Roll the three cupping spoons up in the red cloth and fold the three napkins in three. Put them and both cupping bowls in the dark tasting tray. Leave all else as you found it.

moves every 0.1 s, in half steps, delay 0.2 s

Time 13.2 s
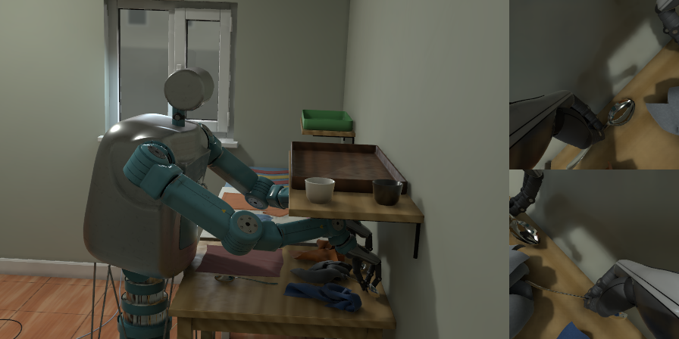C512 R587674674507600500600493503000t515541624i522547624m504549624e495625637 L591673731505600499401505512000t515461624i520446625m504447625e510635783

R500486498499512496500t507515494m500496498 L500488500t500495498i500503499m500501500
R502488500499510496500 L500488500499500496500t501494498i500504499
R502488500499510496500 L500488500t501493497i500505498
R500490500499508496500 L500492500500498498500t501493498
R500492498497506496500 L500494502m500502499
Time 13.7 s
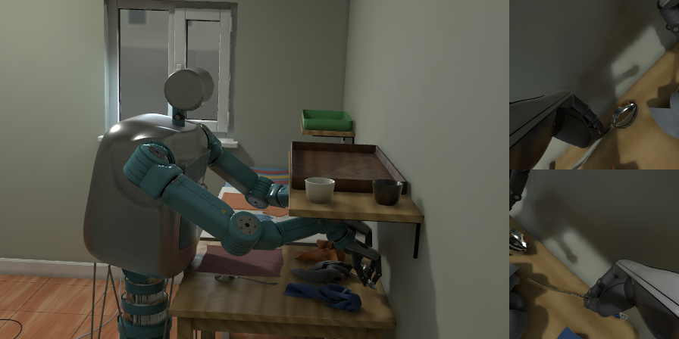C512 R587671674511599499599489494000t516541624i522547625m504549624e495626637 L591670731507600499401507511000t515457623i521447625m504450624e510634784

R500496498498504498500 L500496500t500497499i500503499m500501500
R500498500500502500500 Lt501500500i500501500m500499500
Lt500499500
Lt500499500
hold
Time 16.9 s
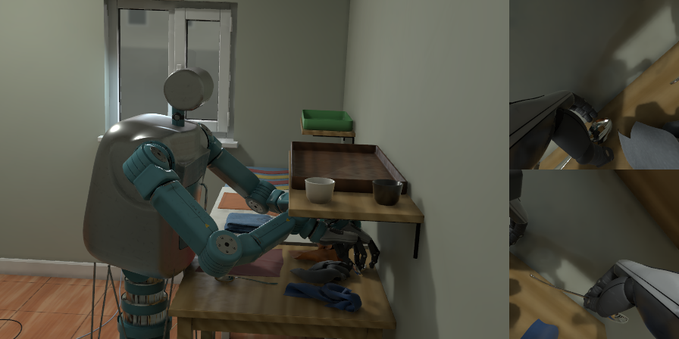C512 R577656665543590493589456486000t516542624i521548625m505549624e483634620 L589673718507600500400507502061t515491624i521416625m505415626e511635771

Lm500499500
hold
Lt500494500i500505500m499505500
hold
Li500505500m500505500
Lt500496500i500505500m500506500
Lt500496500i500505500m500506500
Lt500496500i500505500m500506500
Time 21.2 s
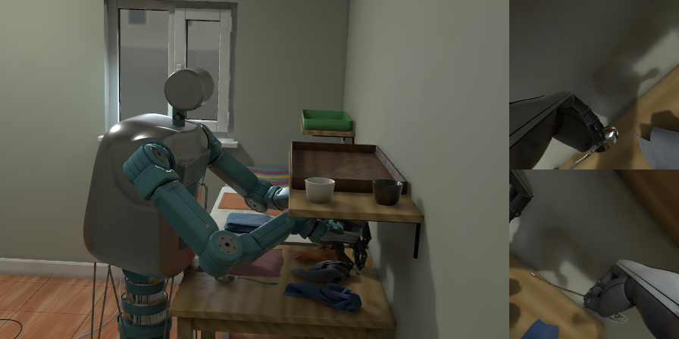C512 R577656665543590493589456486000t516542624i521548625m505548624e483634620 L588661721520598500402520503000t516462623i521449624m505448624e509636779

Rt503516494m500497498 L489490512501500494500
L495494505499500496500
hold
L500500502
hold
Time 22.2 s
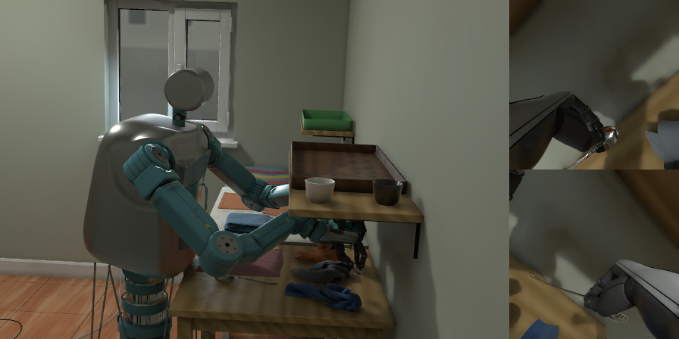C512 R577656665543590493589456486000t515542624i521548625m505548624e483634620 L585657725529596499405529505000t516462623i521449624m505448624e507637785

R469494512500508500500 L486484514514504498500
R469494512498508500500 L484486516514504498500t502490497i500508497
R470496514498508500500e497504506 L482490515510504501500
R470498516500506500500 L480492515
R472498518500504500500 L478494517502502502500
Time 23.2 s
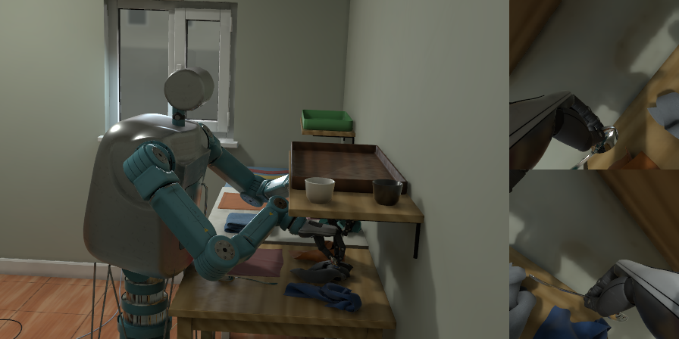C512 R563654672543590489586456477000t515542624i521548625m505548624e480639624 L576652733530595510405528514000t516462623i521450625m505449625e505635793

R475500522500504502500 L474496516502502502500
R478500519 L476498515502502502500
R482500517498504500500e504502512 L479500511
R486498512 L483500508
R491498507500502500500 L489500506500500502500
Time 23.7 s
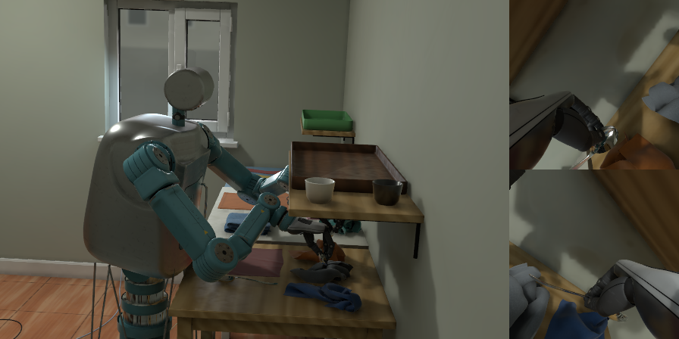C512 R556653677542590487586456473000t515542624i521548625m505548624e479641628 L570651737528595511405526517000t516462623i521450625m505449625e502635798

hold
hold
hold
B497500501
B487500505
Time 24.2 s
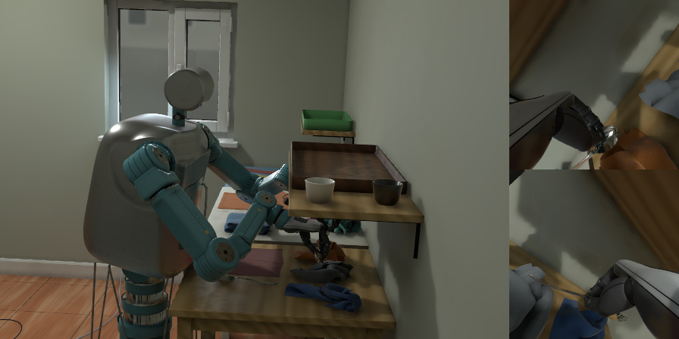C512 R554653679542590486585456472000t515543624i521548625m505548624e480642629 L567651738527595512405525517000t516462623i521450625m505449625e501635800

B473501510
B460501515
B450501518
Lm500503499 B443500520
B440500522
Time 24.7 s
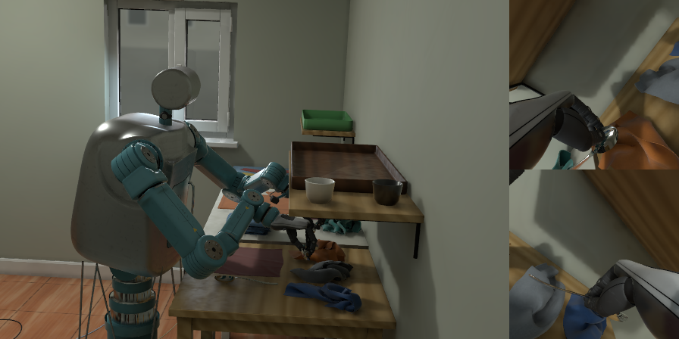C512 R544653685542590488586456474000t515543624i521548625m505548624e472641633 L556651744527596512404525514000t516462623i521450625m505449625e489635804

B441500522
Rt502514495i499493497m500497499 B445501520
B453501517
Rt503515494 B464501513
Rt503516494m500496499 B476500509
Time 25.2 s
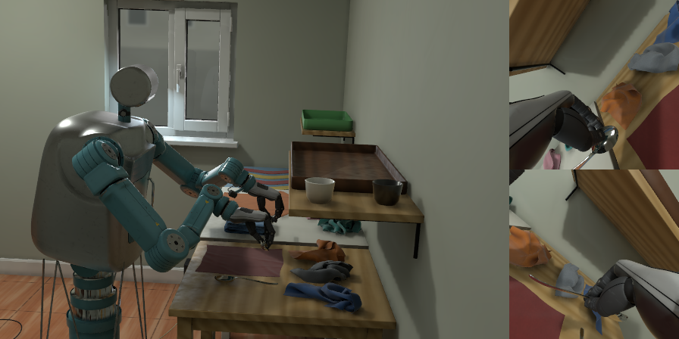C512 R512653701543590491588456482000t515542624i521548625m505548624e446642643 L518651762526595515403525506000t516462623i521450625m505449625e449635815

B490500504
hold
hold
hold
R498498500
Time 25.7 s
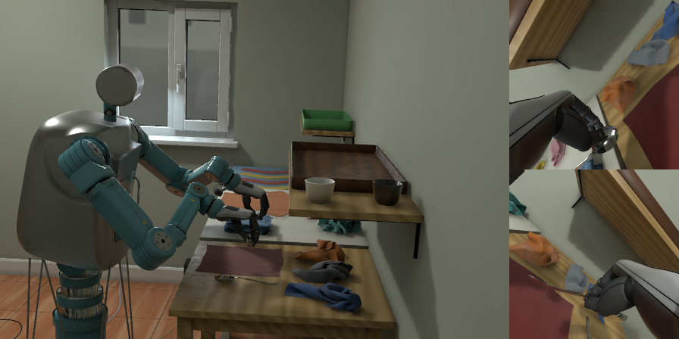C512 R504653705543590492588456484000t515542624i521547625m505547625e437642646 L509651766525596515403525504000t516462623i521450625m505449625e435635818

hold
hold
R502502512502502498500 L501498504500500502500
R502506526503504495500 L501496506501498506500
R503510536503506492500 L501496510499498508500
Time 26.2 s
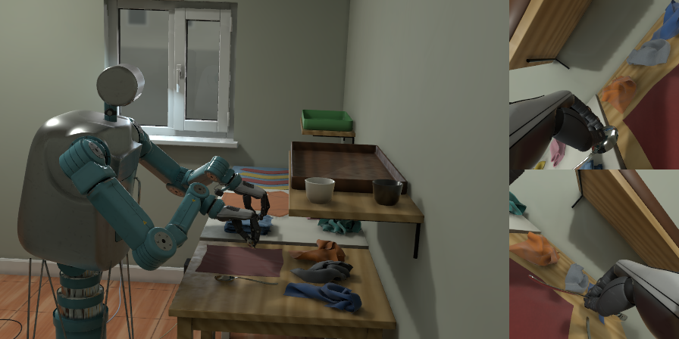C512 R504653705543590492588456484000t515542624i521547625m505547625e437642646 L509651766525596515403525504000t516462623i521450625m505449625e436635818

R504514540503506492500 L500496512499498508500
R502518542505508491500 L500496516499496508500
R502520540505508489500 L502496516499496510500
R503524538505508489500 L502498516501496510500
R503524534505508489500 L502498518501496510500
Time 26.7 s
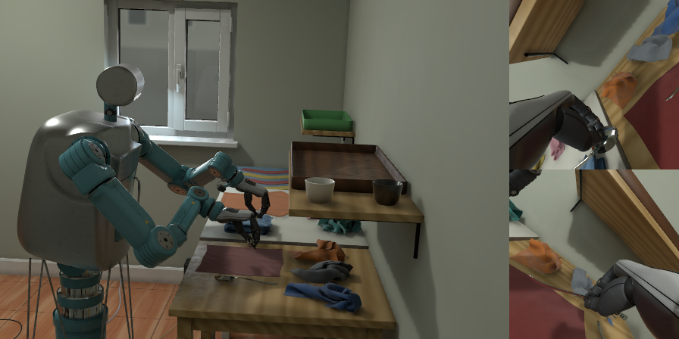C512 R505656714548587493584451478000t515542624i521547625m505547625e437643655 L509650768519597515402519502000t516462623i521450625m505449625e437634818

R500524532505508491500e496502533 L502498518499498510500
R500526530505506491500e498500531 L503498520499498510500
R502530526503504494500e501496524 L503498520500496512500
R501532524e509490519 L503500520500496516500
R501532520e514486514 L505500520500498516500
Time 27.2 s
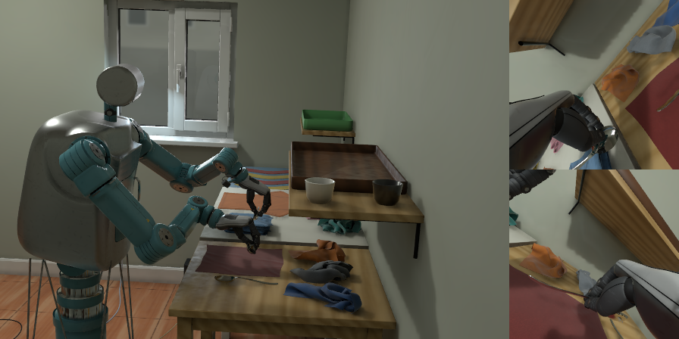C512 R506663724556582492577445469000t515542624i521547625m505547625e435645665 L509650773508598516400509499000t516462623i521450625m505449625e438632819

R500532516e514486512 L505500520500498514500
R499526510e509488509 L502498516500498512500m500503498
R499520508e507492507 L501498510499498508500
hold
L500500502
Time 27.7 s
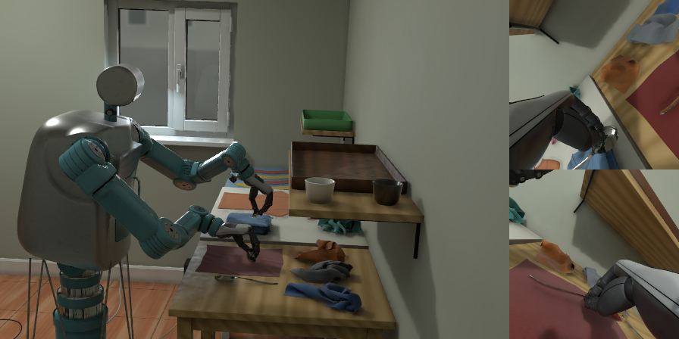C512 R506671728557582492577444469000t515542624i521547625m505547625e438642669 L510649778495599515400496497000t516462623i521450625m504449625e441629819

hold
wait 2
Rt503517494
R500502500
R502504500
R502508500e506492501
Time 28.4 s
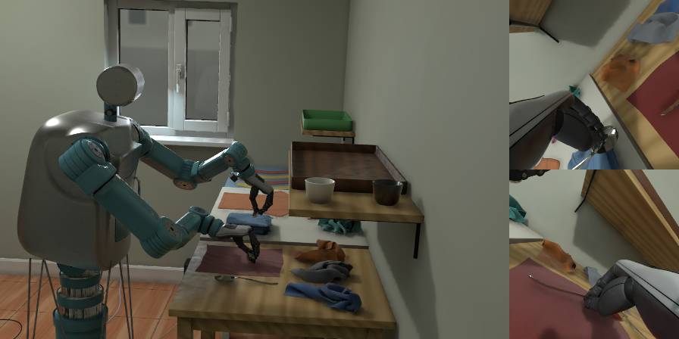C512 R506672728556582493577444469000t515542624i521547625m505547625e438641669 L510649779495599515400495496000t516462623i521450625m504449625e441629819

R502508500t503518493m500496498e510490501
R502508500e510492501
R502510500e504496501
R502508500e500498502
hold
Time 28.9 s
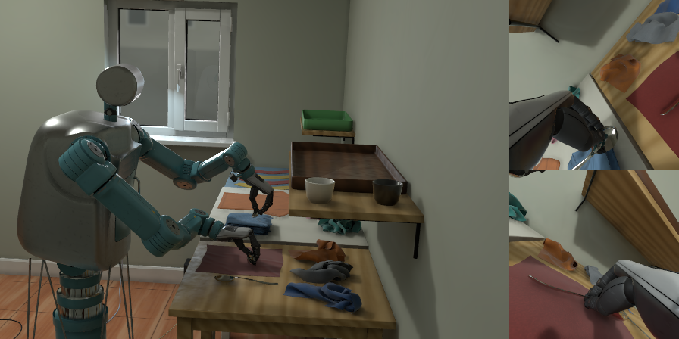C512 R506673728557582493577444469000t514542624i521548625m504547625e439640669 L510650779495599515400495496000t516462623i521450625m504449625e441629819

R500502500t502516494i499490496
hold
hold
Rt502515494
Rt502508497i498497498m500501499
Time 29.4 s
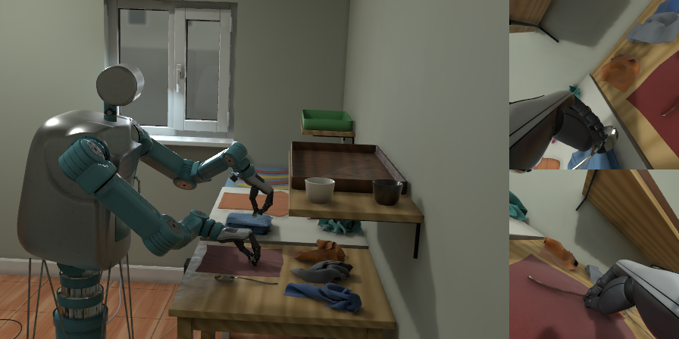C512 R507675728557582493577444469000t514543624i522547625m504547625e440640670 L510650779495599515400495496000t516462623i521450625m504449625e441629819

Rt501495500i499509501m500509500
R500502500t501486501i500515501m500515501
Rt501484501i501515501m500512501
Rt501482501i500511500m500510501
Rt500483501m500505500
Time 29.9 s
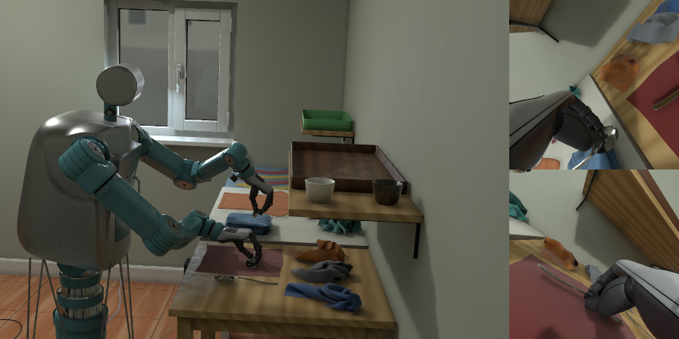C512 R507675728557582493577444469000t514542623i521552626m504553624e440640670 L510649779495599515400495496000t516462623i521450625m504449625e441629819

Rt500483502
Rt499483503
Rt499483503
Rt499483503
Rt499482503
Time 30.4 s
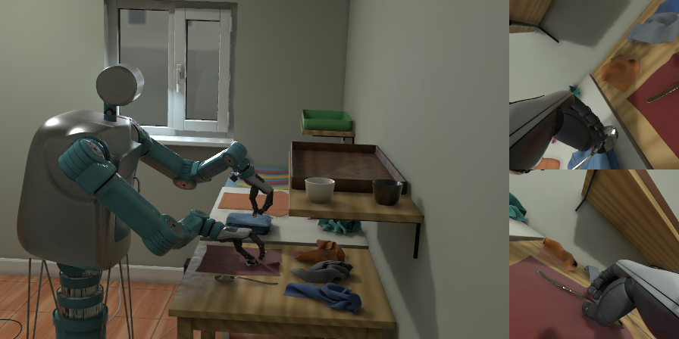C512 R507674728557582493577444469017t516533622i521565626m504565625e440639670 L510649779495599515400495496000t516462623i521450625m504449625e441629819

Rt498482503
Rt498481503
Rt498481503
Rt498480503
hold
Rt498480503
R496506501499500504500t498479503 L502500500500500502500
R496492499499498506500
R494476499497496510500t498480502e516488488 L502502500501500504500
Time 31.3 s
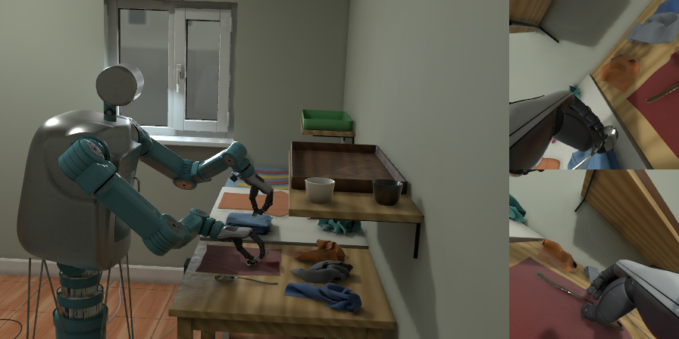C512 R507673728557582493577444469020t516530623i521565626m504565625e440639670 L509649779495599515400495496000t516462623i521450625m504449625e441629819

R494460499498496514500e528474486 L502502500501500504500
R494454501498494516500t499493500e530468486 L502500500501500506500
R495456497496492517500t501511499e520478485 L500498498501500506500
R494464485496492515500t501516498e509490477 L501500492501498506500
R494472473498492514500t501515498 L500502484501498506500
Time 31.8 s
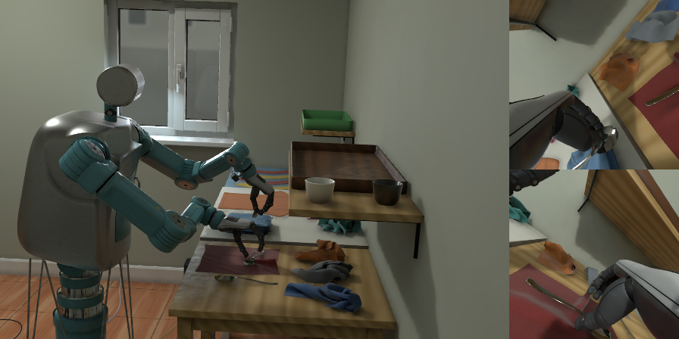C512 R506667728550586493582450471040t514511626i521565626m504566625e445635667 L510650778492598515400492496000t516462623i521450625m504449625e442628818

R496478456500492512500 L499502476501498506500
R496480442500492512500 L498502468501500506500
R495482432498492512500 L499502462501500506500
R494484424498492512500 L498502458501498506500
R493486420498492512500e495486418 L498502456501498506500
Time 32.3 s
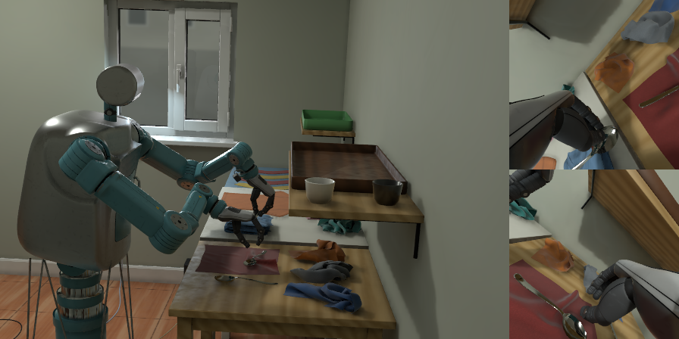C512 R503659720538592495590462479023t515527624i521565626m504566625e446633655 L509650774486598516401486495000t516462623i521450625m504449625e446628813

R493488420500492512500e490482417 L497504452501500506500
R494490424500492512500e487482421 L497504452501500506500
R492492428498492512500 L498504454501498506500t502491497i499509496
R493492432497490510500 L498504456501498506500
R493494434499488510500 L496504456501500506500
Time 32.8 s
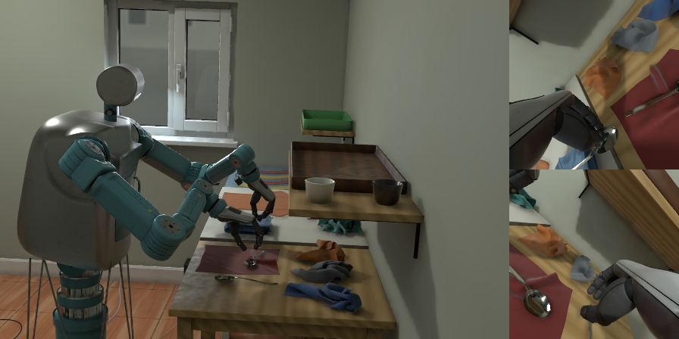C512 R501655701530595497594470486023t515528624i521565626m504566625e444630634 L509651763481597516402481494000t516462623i521450625m504449625e451628803

R491496437501488508500 L496504454501500506500
R491494437501488508500 L497506452501500506500
R491494437499488508500e467468434 L497508452501498506500
R491496437499488506500e465464436 L497508450501498504500e513490464
R491496437499488506500 L497508448501500504500e516482470
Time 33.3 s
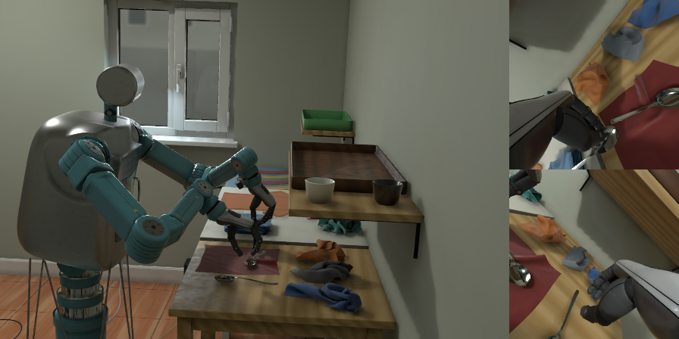C512 R499654682521598499598479497023t515528624i521565626m504566625e436625616 L508652750475595517403475493000t516462623i521450625m504449625e454628793

R491496437501486508500 L497510446501500506500e518478469
R491494439501486508500 L497510446e516476468
R490496439501488508500 L497510446499498504500e516476468
R490498443499490506500 L497510450499498506500e514476468
R493500448499490506500 L498510454e514476470
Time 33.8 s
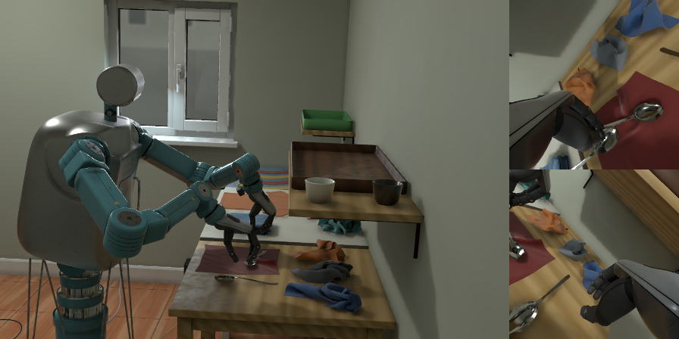C512 R496653666514599501599486509023t515528624i521565626m504566625e426616601 L506654736470594518405471492000t516462623i521450625m504449625e458623784

R494498456501492504500 L498508460501500504500e511476474
R493498463501494504500 L497506466e511476476
R494500469501494504500 L498504472500500502500e507478481
R497500476501494504500 L499504476e506484485
R498500484 L498504484498500502500e505490489
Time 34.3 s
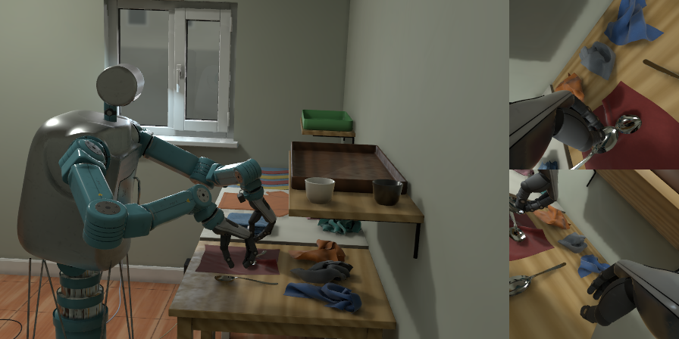C512 R494652653510600501598490517023t515528624i521565626m504566625e417608593 L506657725466592518406467491000t516462623i521450625m504449625e462617776

R499500492
hold
R500500500 L500500500
hold
hold
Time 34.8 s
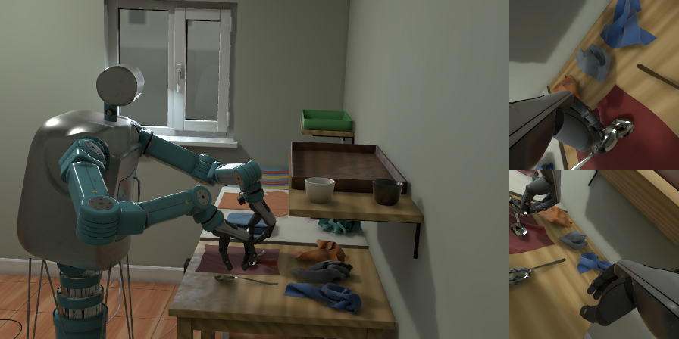C512 R493652649508600502598492520023t515528624i521565626m504566625e414606591 L505657721465592517406466491000t516462623i521450625m504449625e463614774

hold
L502504498
L503512495500504500500e502494498
L503518494502506500500e504492497
L505518493502506500500e502494498
L505520491500506500500e499500496
L505520493498506500500
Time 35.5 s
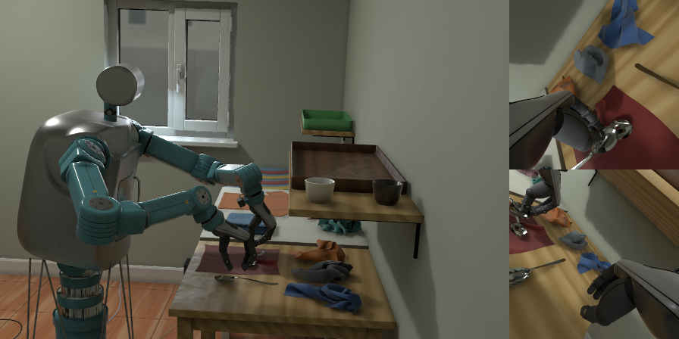C512 R493652649508600502598492520023t515528624i521565626m504566625e414606591 L506660720465592518406466493000t516462623i521450625m504449625e463614773

L503522494500506500500
L503522494500506500500
L501522496500506500500
L501522496500506500500
L502522498
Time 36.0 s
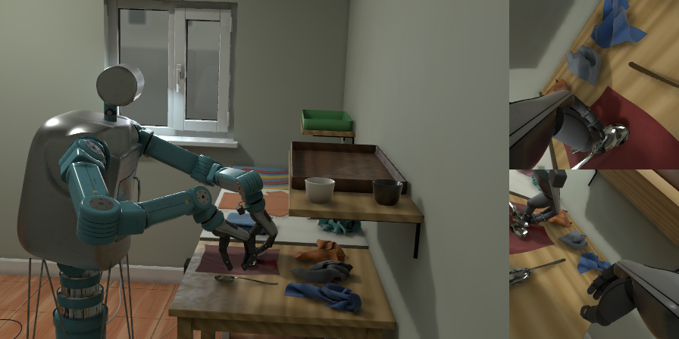C512 R493652649508600502598492520023t515528624i521565626m504566625e414606591 L507665719466592520406466498000t516462623i521450625m504449625e462615772

L501520496
L500516498
L500512500
hold
Lt501491497
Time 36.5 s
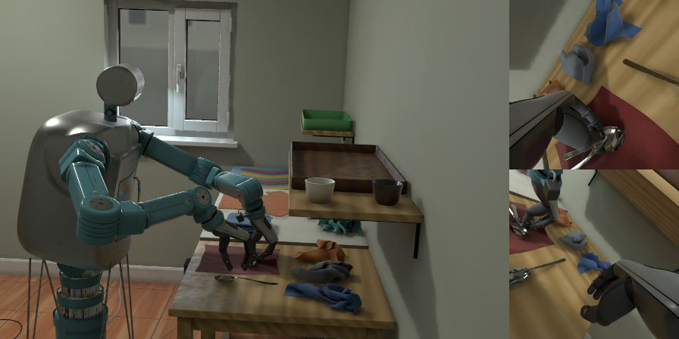C512 R493652649508600502598492520023t515528624i521565626m504566625e414606591 L507670718467592521406466501000t516462623i521450625m504449625e461617770

hold
hold
Lt500495499i499504498m500501499
Lt501500500i500499500m500501500
Lt500501500m500499500
Lt500501500i500498500m500498500
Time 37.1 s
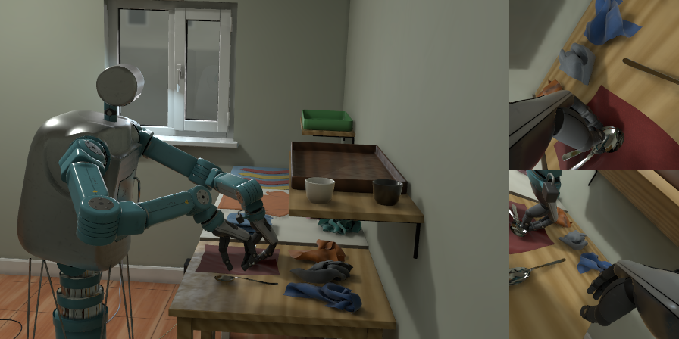C512 R493652649508600502598492520023t515528624i521565626m504566625e414606591 L507671718467592521406466501000t516463624i521450625m504449625e461617771

Lt500502500i500498500m500497500
Lt500502500i500497500m500497500
Lt500508500i500489500m500489500
Lt500507500i500489500
Lt500504500
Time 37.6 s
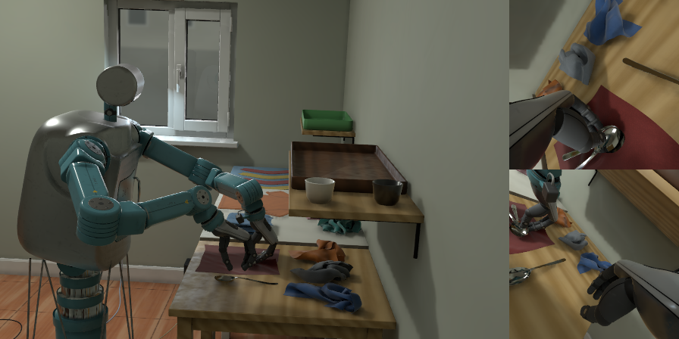C512 R493652649508600502598492520023t515528624i521565626m504566625e414606591 L507671718467592521406466501004t516466624i521447625m504446625e461617771

Li500496501m500497501
hold
hold
hold
hold
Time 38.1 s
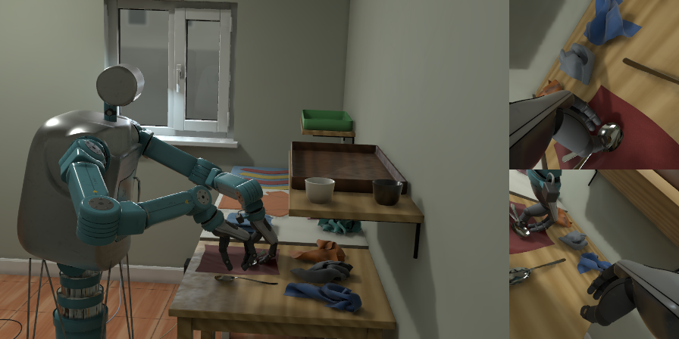C512 R493652649508600502598492520023t515528624i521565626m504566625e414606591 L507671718467592521406466501021t516472624i521435626m504436625e461617771

R498500502500494500500t500499500i500502500m500502500 L500492500498500498500t499505501i500495500m500494500
R499502506498486502500 L498484500497500496500
R497502510498480502500 L498476502497500494500t500504500m500496500
R496502515499476504500t500499500 L498472500497500494500
R494504517499472504500 L496468503497500492500
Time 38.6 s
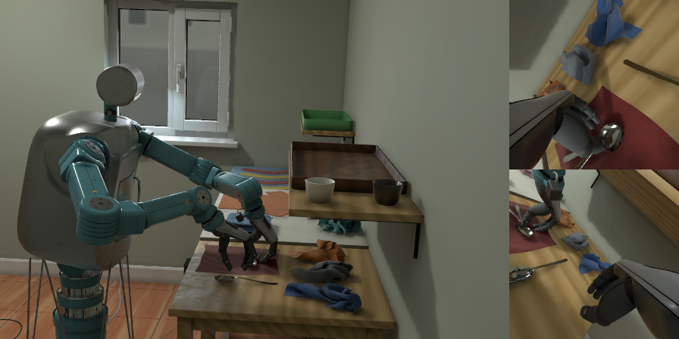C512 R493652650508600502597492523024t515527624i521566626m504567625e414606591 L507670718468592520406467501026t515474625i521433626m504433626e461617772

R495506521499468504500 L497468505495500493500
R493506523499468504500 L499472510495502493500
R493506525497468505500 L500476518495504491500
R494508527497468505500 L500476532494504489500
R494508531497468505500 L501478548492504489500e497498567
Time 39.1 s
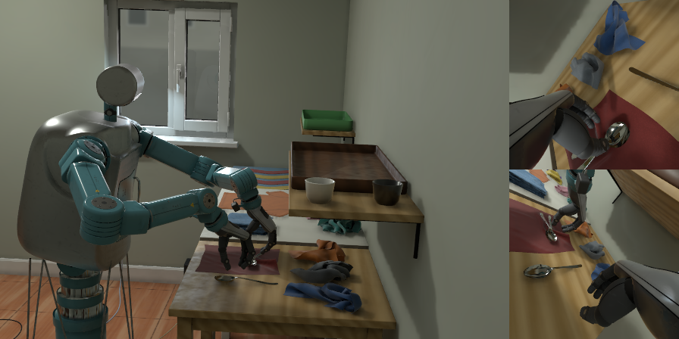C512 R491653654504600501589496546026t515526624i521567626m504567625e416606592 L507663719474595517404473502031t515476624i521430626m504430626e462616777

R495510535497468505500 L503480566493506491500
R493512535497468505500 L503480578495506491500
R493510537496468503500 L504482586495504491500
R493510537496468503500 L504486590493504491500
R493514537497468505500 L507488592493504491500
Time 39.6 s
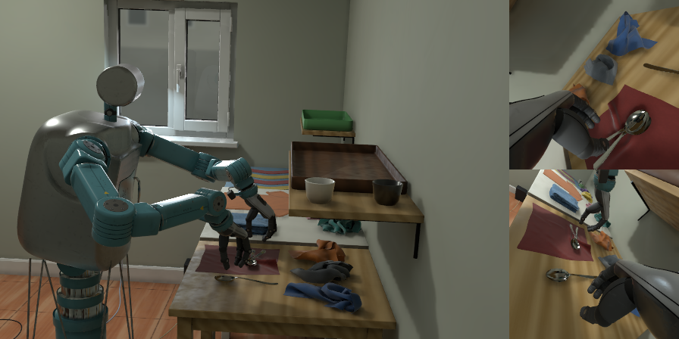C512 R489656663499600498570502572026t515526624i521567626m504567625e422608595 L508656733485598512402484509031t515477624i521430626m504430626e460616795

R493514537495468505500 L507490592494504489500e458490591
R493514537494468503500 L506494586494506489500e455486583
R493514537496468503500 L505498582495506491500
R491516538496470503500 L507500578495506491500
R489516540494470503500 L508500576495506491500
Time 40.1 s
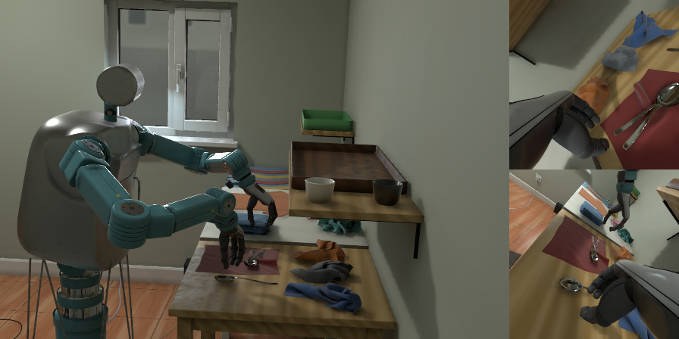C512 R487659673498600493545507589026t515526624i521567626m504567625e430611602 L509653756495600507401494513031t515477624i521430626m504430626e450614819

R490518542494470501500 L510500575495506491500
R489518540496470501500 L511500577495506491500
R491520534496472501500 L511500577495506491500
R493520525496474501500 L508500574495506493500
R496520517496480501500 L505500568495506495500
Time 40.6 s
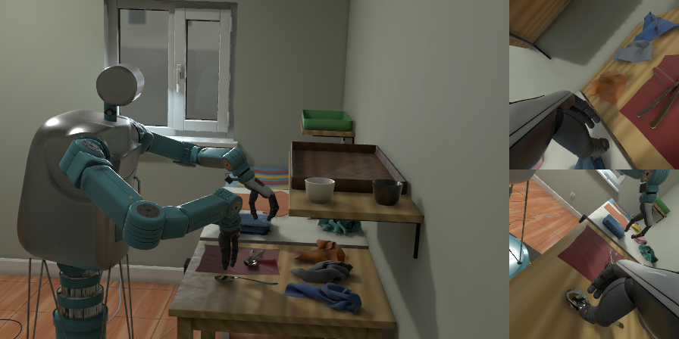C512 R485664683498599489519511598026t515526624i521567626m504567625e438614610 L512653776504600502402504519031t515477624i521430626m504430626e437611834

R499520510498486502500 L504500560495506495500
R499518506 L503500550497504496500
R500516502500498500500 L502502542500504498500
R500514500 L501500534500504498500
R500512500 L502500526
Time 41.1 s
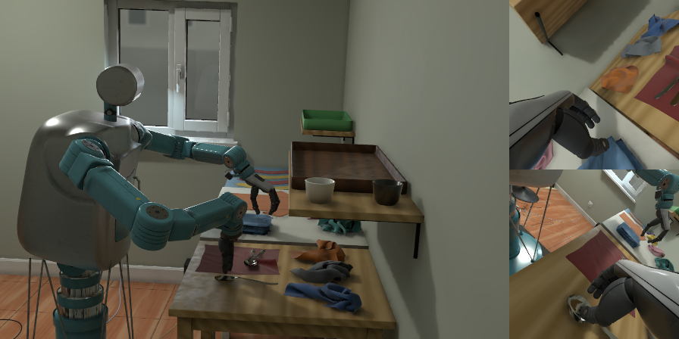C512 R484669687499599486503514599026t515526624i521567626m504567625e441617615 L514653793509600497403510524031t515477624i521430626m504430626e427607843

L500500514
L501500504
hold
L500500500
hold
R500502500
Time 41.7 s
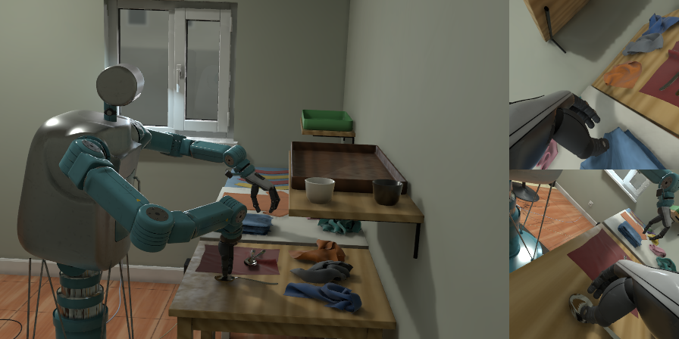C512 R484671687500599486503514599026t515526624i521567626m504567625e441617616 L514653798510599497404511526031t515477624i521430626m504430626e424605845

R502508500
R502510500
R502510500
R502510500
R502512498e502498500
R500510498
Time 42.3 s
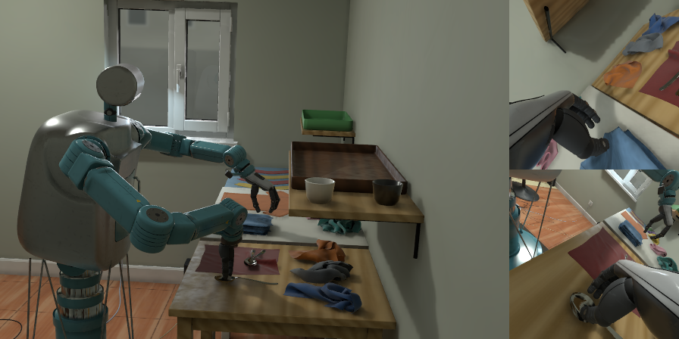C512 R484673687499599486503514599026t515526624i521567626m504567625e441618616 L514653798510599497404511526031t515477624i521430626m504430626e424605845

hold
hold
hold
Rt500505500i500494500m500495500
hold
Rt500505500i500494500m500495500
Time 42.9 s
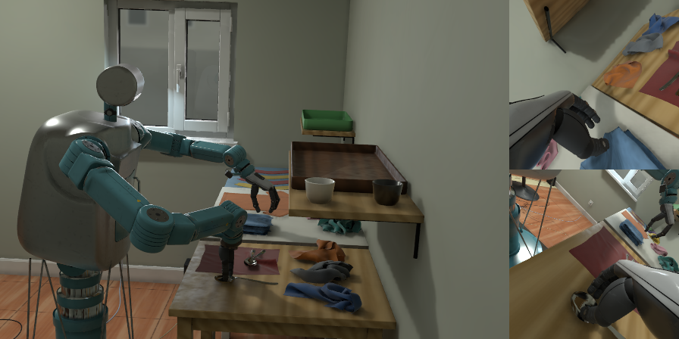C512 R484674687500599486503514599026t515526624i521567626m504567625e441618616 L514653798510599497404511526031t515477624i521430626m504430626e424605845

Rt500504500i500494500m500495500
Rt500504500i500494500m500495500
Rt500504500i500493500m500495500
Rt500504500i500493500m500494500
Rt500505500i500494499m500494500
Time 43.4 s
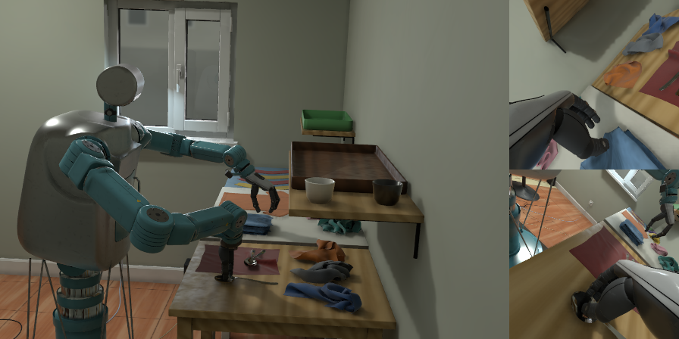C512 R484675687499599486503514599010t515533624i521558626m504559626e441618616 L514653798510599497404511526031t515477624i521430626m504430626e424605845

Rt500505500i500497499m500494500
Rt500506500
Ri500498499m500499499
Rt501509497i499493498m500497498
Rt501514494i499489496m500495497
